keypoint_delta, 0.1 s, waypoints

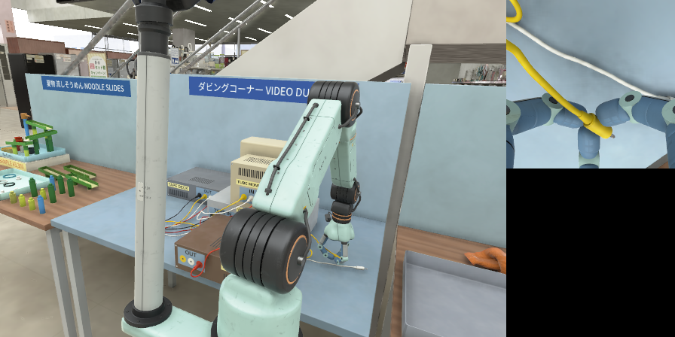R 299 583 883, -1 100 -1, 95 0 -32, 9, tips 0 -12 131, 12 6 131, -10 4 131. Base. Camera 622, 1 29 96, 100 -4 0

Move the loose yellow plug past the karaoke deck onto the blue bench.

R486434516508499498491499504t500506496i489494493m510495493 B500499500
